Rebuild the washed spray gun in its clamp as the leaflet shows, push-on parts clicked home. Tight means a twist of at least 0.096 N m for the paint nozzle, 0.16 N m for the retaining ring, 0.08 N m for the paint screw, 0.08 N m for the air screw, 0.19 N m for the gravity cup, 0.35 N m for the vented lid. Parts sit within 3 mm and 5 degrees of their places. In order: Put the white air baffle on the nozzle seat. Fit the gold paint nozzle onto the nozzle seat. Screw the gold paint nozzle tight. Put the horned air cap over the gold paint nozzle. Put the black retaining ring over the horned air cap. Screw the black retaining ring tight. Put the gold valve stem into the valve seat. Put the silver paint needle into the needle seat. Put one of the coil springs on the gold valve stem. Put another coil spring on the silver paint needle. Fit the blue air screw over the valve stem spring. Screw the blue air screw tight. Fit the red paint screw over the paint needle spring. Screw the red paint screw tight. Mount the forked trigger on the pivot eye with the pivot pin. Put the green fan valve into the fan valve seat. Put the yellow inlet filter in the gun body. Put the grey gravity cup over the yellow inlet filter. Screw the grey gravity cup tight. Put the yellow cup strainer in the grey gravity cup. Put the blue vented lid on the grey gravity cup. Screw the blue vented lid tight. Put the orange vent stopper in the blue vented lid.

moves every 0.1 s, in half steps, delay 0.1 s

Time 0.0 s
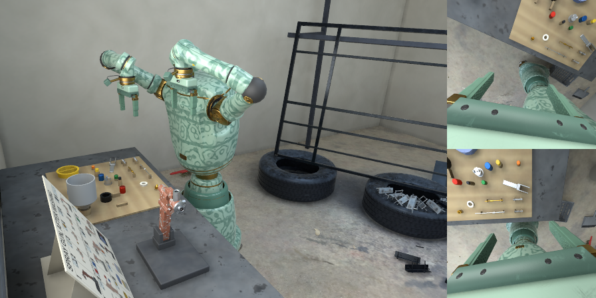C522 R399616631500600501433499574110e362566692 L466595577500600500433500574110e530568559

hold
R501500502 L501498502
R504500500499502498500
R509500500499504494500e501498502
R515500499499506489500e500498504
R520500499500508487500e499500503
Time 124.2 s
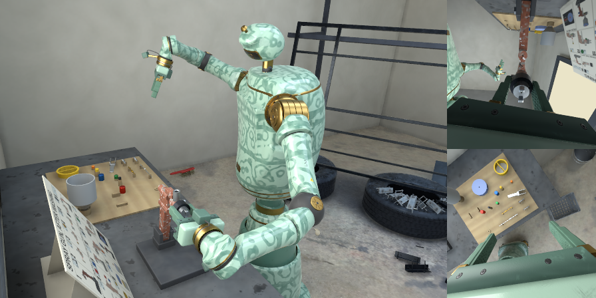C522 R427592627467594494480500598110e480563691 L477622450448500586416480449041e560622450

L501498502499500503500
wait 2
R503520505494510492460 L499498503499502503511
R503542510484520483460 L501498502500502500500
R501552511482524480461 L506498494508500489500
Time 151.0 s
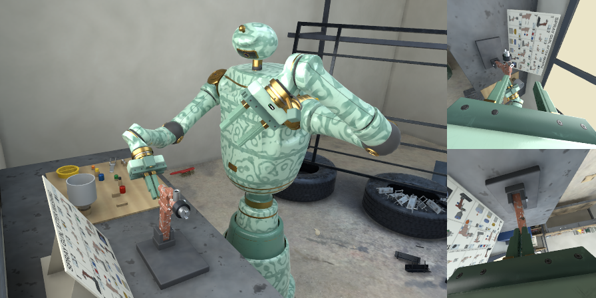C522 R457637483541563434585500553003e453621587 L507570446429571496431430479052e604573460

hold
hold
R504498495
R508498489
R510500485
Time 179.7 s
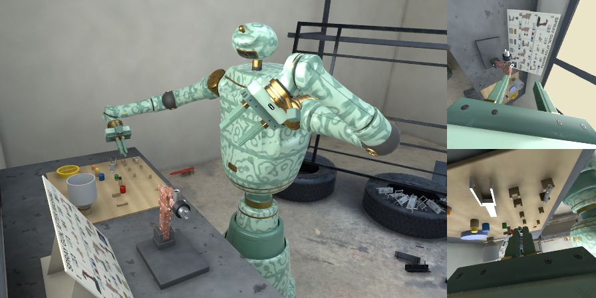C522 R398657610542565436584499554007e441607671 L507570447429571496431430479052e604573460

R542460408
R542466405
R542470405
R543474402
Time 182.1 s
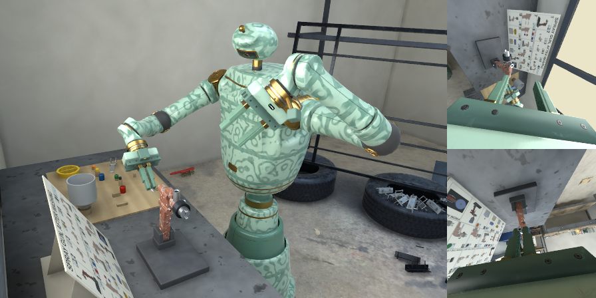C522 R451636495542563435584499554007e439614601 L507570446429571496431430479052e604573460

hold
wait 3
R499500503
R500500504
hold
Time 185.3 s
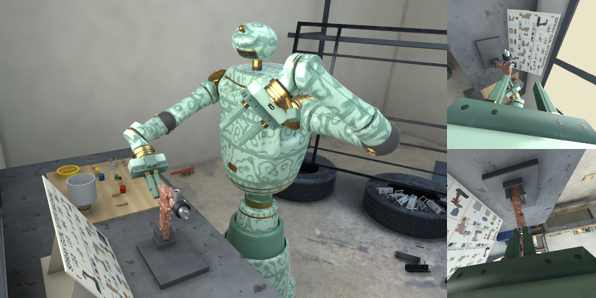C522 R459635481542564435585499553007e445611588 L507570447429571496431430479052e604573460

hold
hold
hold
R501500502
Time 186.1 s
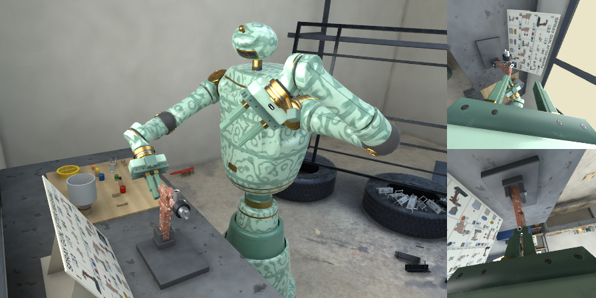C522 R460635480542563435585499553007e446611587 L507570446429571496431430479052e604573460

hold
R502500499
hold
hold
R504500495
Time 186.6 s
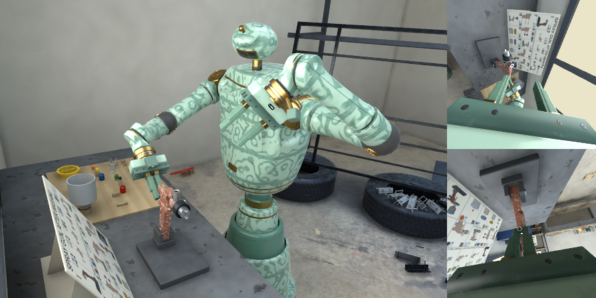C522 R460635479542563435585499553007e446611586 L507570446429571496431430479052e604573460

R507500492
hold
hold
hold
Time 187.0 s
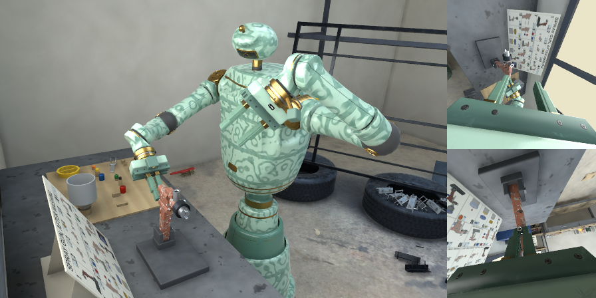C522 R461635478542563435585499553007e447610585 L507570447429571496431430479052e604573460

R502500499502498499510
R501500502502498499508
R493500513500500500500
R484504525
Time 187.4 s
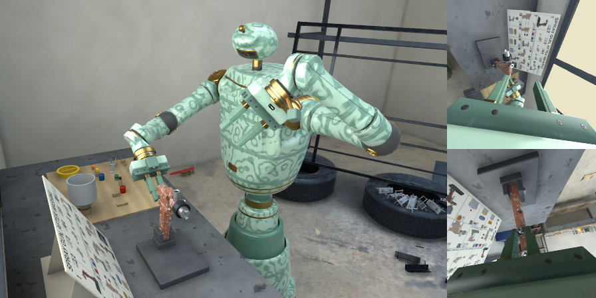C522 R460635479542564435584498554015e446611586 L507570446429571496432430479052e604573460

R483508527
R488510520
R494506510
hold
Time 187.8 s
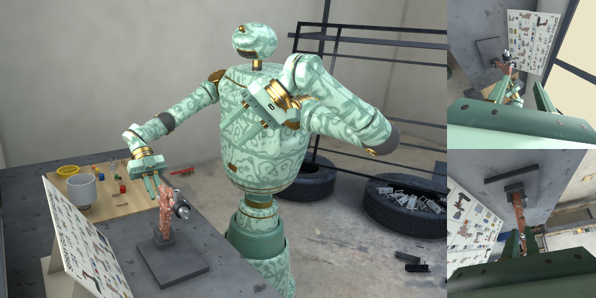C522 R457637483542563435584498553015e444613590 L507570446429571496431430479052e604573460

R501500502
R501500502500500500485
hold
hold
hold
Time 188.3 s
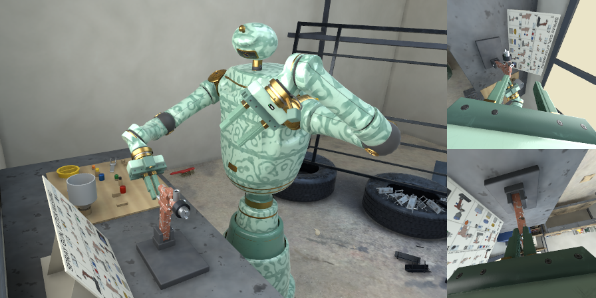C522 R458637483542563435584498554007e444613590 L507570446429571496431430479052e604573460

R502498499
R504498495
R508498489
R509500486
R509500486
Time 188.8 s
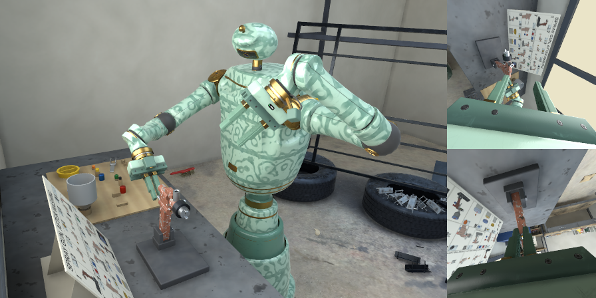C522 R459637481542563435584498554007e446612588 L507570446429571496431430479052e604573460

R509498486
R510498488
R505500493
R504500498
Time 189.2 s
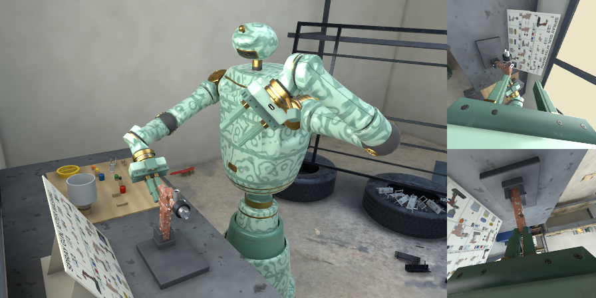C522 R460637479542564435584498553007e447611586 L507570446429571496431430479052e604573460

hold
hold
R502498499500500500517
R501498502
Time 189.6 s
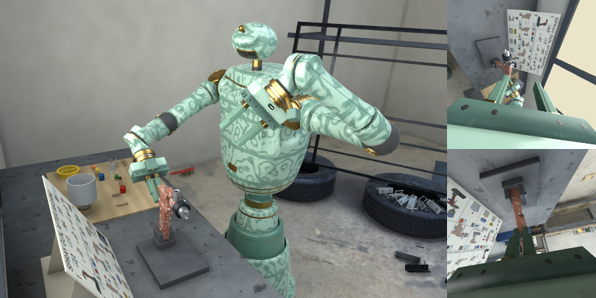C522 R460637479542564435584498553007e447611586 L507570447429571496431430479052e604573460

R498500508
R490500519
R485500526
R483500527
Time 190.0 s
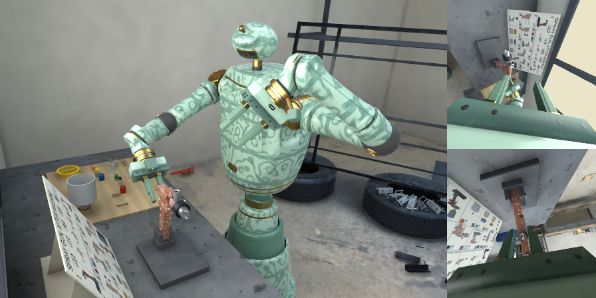C522 R459637481542564435585498553024e445612589 L507570446429571496431430479052e604573460

R489500517
R497498506
hold
hold
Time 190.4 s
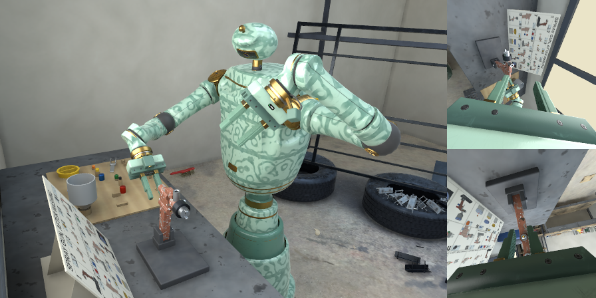C522 R457637484542563435584498553024e444613591 L507570446429571496432430479052e604573460

R476498535499498498526
R449498570498496496500
R437504581498496496500
R438510579500496496500
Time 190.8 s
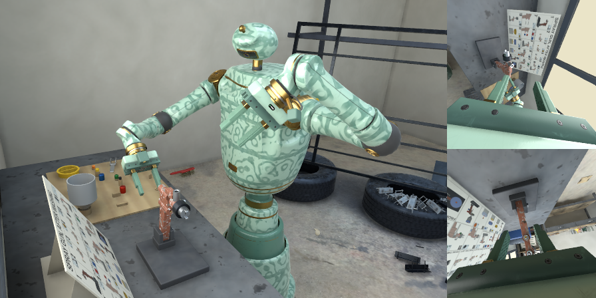C522 R448638496544562435584497555050e439615601 L507570447429571496431430479052e604573460

R438516579500496496500
R439520578498496496500
R441520581498498496500
R444522582498498496500
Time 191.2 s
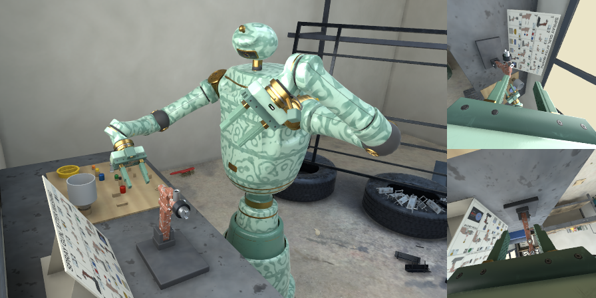C522 R435642513547560436582496556050e435617615 L507570446429571496432430479052e604573460

R448522585
R450522585499498498500
R453520586497498499500
R457520589497500499500e504508559
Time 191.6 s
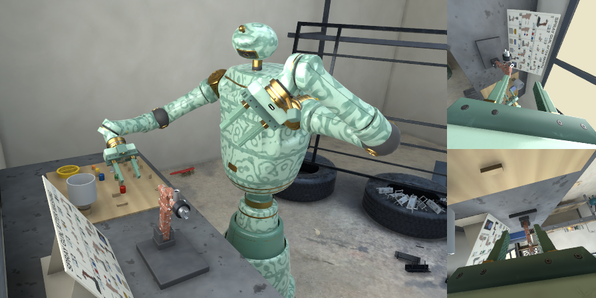C522 R423646531549558435582496557050e434618629 L507570446429571496432430479052e604573460

R459520590e506506558
R462518590499500498500
R466516593
R468514594498500501500
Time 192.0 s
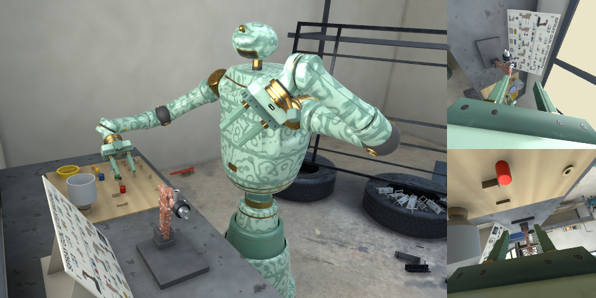C522 R415650551549557434582496557050e436619642 L507570446429571496431430479052e604573460

R472512596
R475508597
R478506595500502500500
R482506598
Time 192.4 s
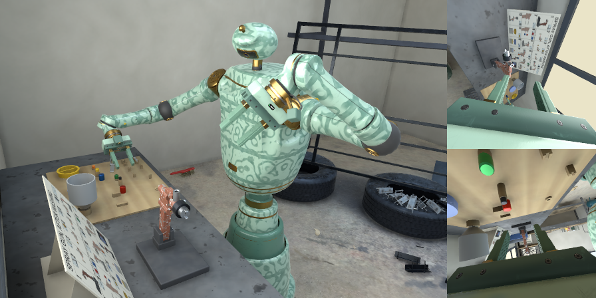C522 R409653573548557433583497556050e438616656 L507570446429571496432430479052e604573460

R485504599
R486502601499500503500
R488500601499502503500
R492498600501502502500
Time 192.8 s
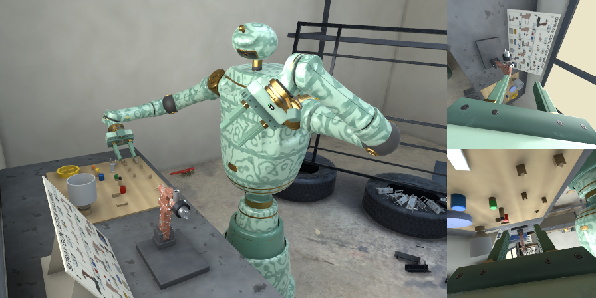C522 R406653595546557432584498555050e442611669 L507570446429571496432430479052e604573460

R494500600504500503500
R496502599505502504500
R496510599505502504500
R497520592506502506500
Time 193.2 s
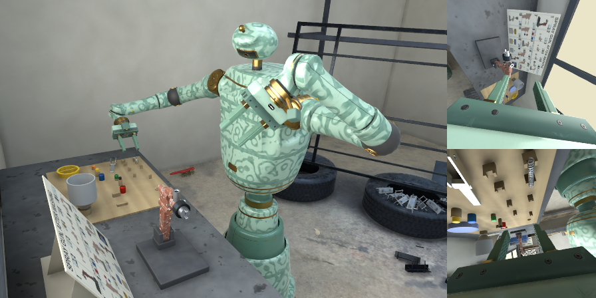C522 R405654617543560433585499553050e446604680 L507570447429571496432430479052e604573460

R496528570506500506500
R497530545506500503500
R498520522
R498508505
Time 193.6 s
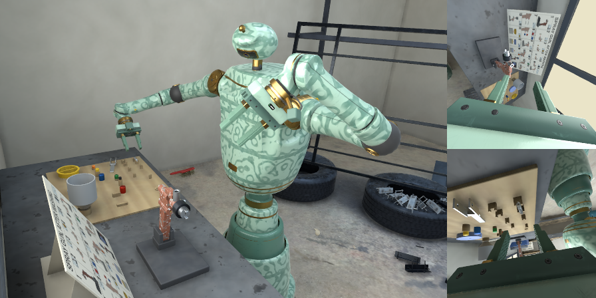C522 R404660628541564435585500553050e448603683 L507570447429571496431430479052e604573460

hold
R502500499
Re504508500
Re507520496
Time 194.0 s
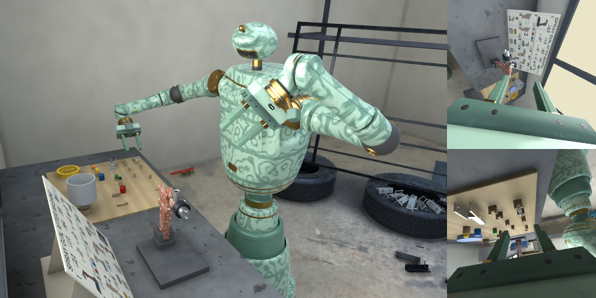C522 R404660628541564435585500553050e448604682 L507570447429571496431430479052e604573460

Re508528494
Re509532491
Re510536488
Re509536486
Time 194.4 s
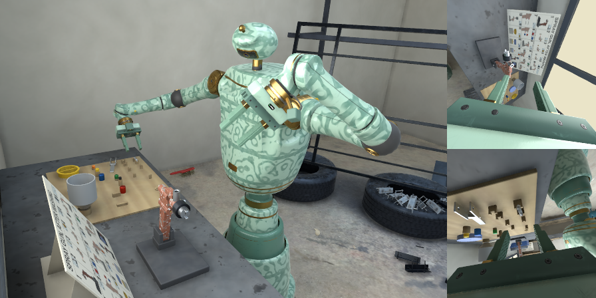C522 R404660628541564435585500553050e450611680 L507570447429571496431430479052e604573460

R502500499e508534485
Re505524488
hold
hold
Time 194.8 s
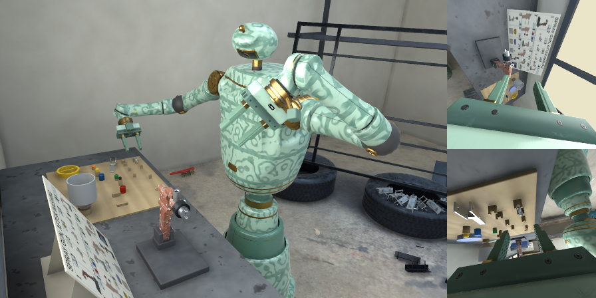C522 R404660628541564435585500553050e452616678 L507570447429571496431430479052e604573460

hold
R505524502500498500474
R509546504501498497500
R507544501
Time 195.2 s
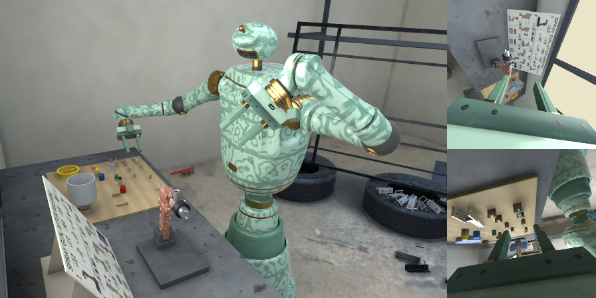C522 R405665628542564435584499554024e452618677 L507570447429571496431430479052e604573460

R503532501
R500522500
R500514500
R500506500
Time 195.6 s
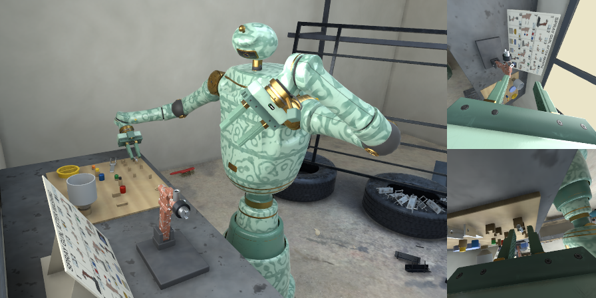C522 R405671628542564435584499554024e452620674 L507570447429571496431430479052e604573460

hold
hold
R500500500500500500476
hold
hold
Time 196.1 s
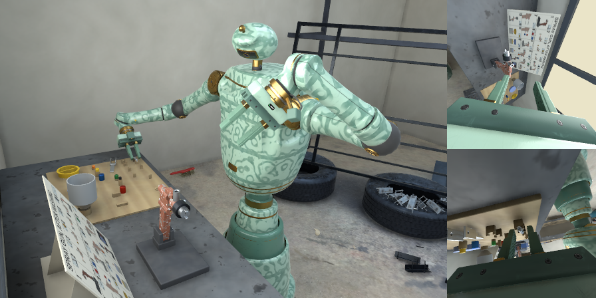C522 R405671628542564436584499554007e452620674 L507570447429571496431430479052e604573460

hold
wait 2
R501492502
R501482502
R502470499
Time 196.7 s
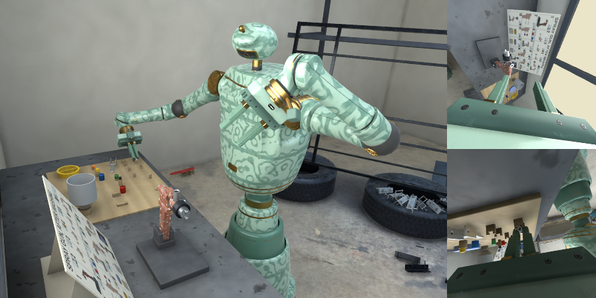C522 R405669628542564436584499554007e452619675 L507570447429571496431430479052e604573460

R503460494
R510450472e506490515
R519444447
R524444426
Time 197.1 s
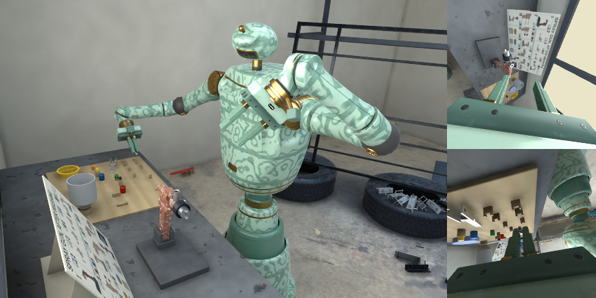C522 R407659622542564436584499554007e453617679 L507570447429571496431430479052e604573460

R527448418
R528454413e495508487
R528458408e492516477
R530462407e487516471
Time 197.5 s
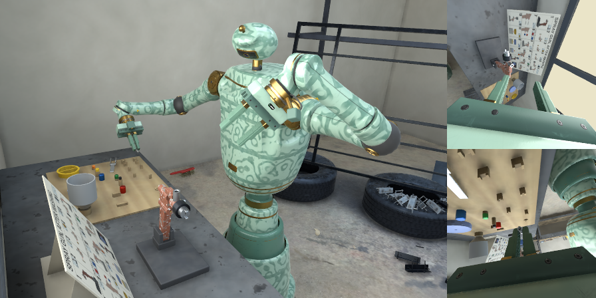C522 R413649603542564436584499554007e451617676 L507570447429571496431430479052e604573460

R532466406e484516466
R529470405e482518458
R529470405e480518450
R531472404e480518445
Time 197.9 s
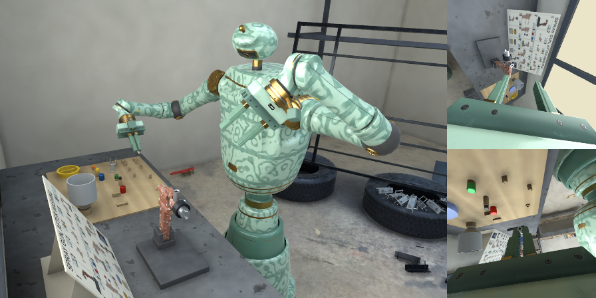C522 R420642583542564436584498554007e447621667 L507570447429571496431430479052e604573460

R532474403e480518441
R532476402e479518434
R530476403e481514431
R531476404e483512425
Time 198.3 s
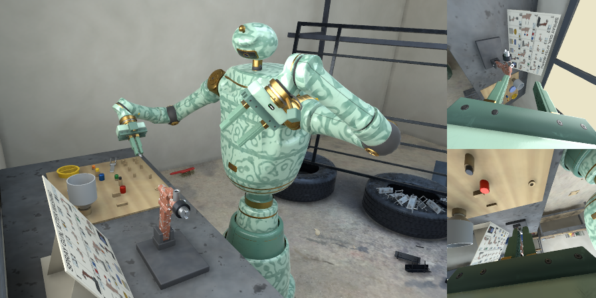C522 R426637561542564436584498554007e442624653 L507570446429571496431430479052e604573460

R532478403
R534480403
R532480403
R532482403e497502413
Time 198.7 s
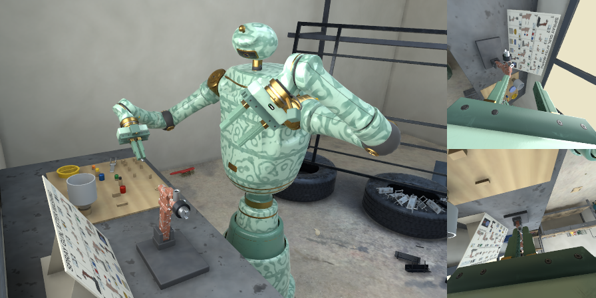C522 R433632540542564436584499554007e439625636 L507570446429571496431430479052e604573460

R534482403497500499500e502502410
R535482404e506496413
R535482404e509490414
R535484404e512486412
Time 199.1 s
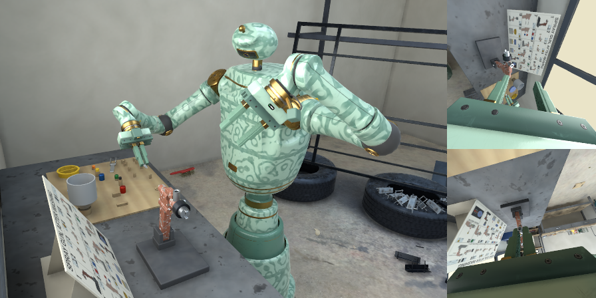C522 R441628519543563436584499554007e440624616 L507570446429571496431430479052e604573460

R536484406e516484415
R535486413e518482423
R534488423e518480432
R527490440e517484446
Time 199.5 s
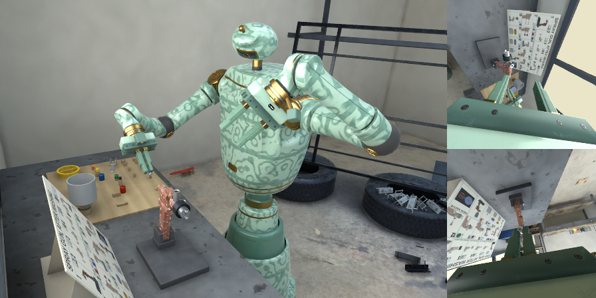C522 R449625500543563436584499554007e443620599 L507570446429571496431430479052e604573460

R519492458500502500500e514488463
R509496479
hold
R500500500
